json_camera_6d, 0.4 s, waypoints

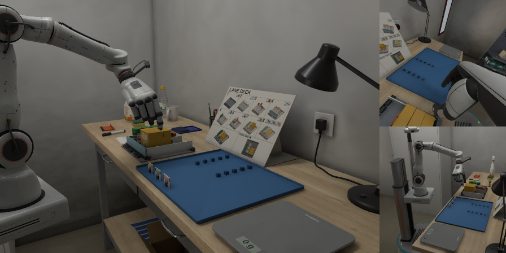R -135 -14 1180, 27 89 38, 51 20 -84, 37, tips 22 25 177, 21 106 178, 9 61 105, -14 57 94, -30 56 84. Base. Camera 423, -2 -97 -23
{"arm": {"position": [-0.135, -0.014, 1.180], "rotation": [0.820, -0.414, 0.395, 0.507, 0.204, -0.838], "gripper": 0.037, "thumb": [0.022, 0.025, 0.177], "index": [0.021, 0.106, 0.178], "middle": [0.009, 0.061, 0.105], "ring": [-0.014, 0.057, 0.094], "little": [-0.030, 0.056, 0.084]}, "base": [0.000, 0.000, 0.000]}

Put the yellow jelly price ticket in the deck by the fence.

{"arm": {"position": [-0.145, 0.032, 1.107], "rotation": [0.839, -0.342, 0.422, 0.504, 0.200, -0.840], "gripper": 0.032, "thumb": [0.022, 0.029, 0.176], "index": [0.022, 0.102, 0.178], "middle": [0.009, 0.061, 0.105], "ring": [-0.014, 0.057, 0.094], "little": [-0.030, 0.056, 0.084]}, "base": [0.000, 0.000, 0.000]}
